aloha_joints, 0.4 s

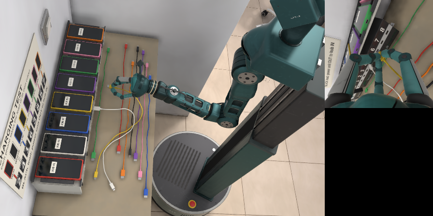R joints -11 -15 119 -94 4 -86, 516 102 99, 87 23 -44, -42 -13 -90, 7, tips 0 -4 147, 13 8 151, -14 8 151. Torso joints 663. Base. Camera 205 733 1228, 7 -49 -87, -89 -41 17
[-0.189, -0.256, 2.073, -1.639, 0.078, -1.496, 0.05, 0.000, -0.004, 0.147, 0.013, 0.008, 0.151, -0.014, 0.008, 0.151, 0.663, 0.000, 0.000, 0.000]

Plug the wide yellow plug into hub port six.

[-0.176, -0.205, 2.051, -2.189, 0.209, -0.922, 0.00, 0.000, -0.004, 0.146, -0.001, -0.002, 0.142, 0.002, -0.002, 0.142, 0.663, 0.000, 0.000, 0.000]
